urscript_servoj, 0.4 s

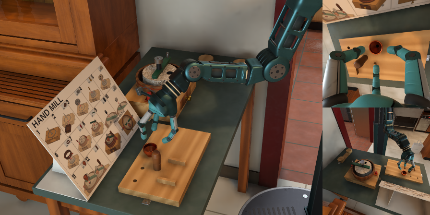R joints -10 13 89 20 -48 151, 575 119 908, 30 7 -95, -81 -51 -29, 61, tips 0 -39 152, 33 19 152, -33 19 153. Torso joints 775. Base. Camera 504 1232 1785, 3 -82 -57, -100 0 -6
servoj([-0.1756, 0.2287, 1.5567, 0.3425, -0.8366, 2.6292])
rq_move(150)
set_thumb([0.000, -0.039, 0.152])
set_index([0.033, 0.019, 0.152])
set_middle([-0.033, 0.019, 0.153])
set_torso([0.775])
set_base([0.000, 0.000, 0.0000])

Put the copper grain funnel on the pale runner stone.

servoj([-0.1864, 0.4661, 1.1821, 0.2824, -0.9534, 2.7011])
set_index([0.033, 0.020, 0.152])
set_middle([-0.034, 0.019, 0.153])
set_base([0.000, 0.000, -0.0002])
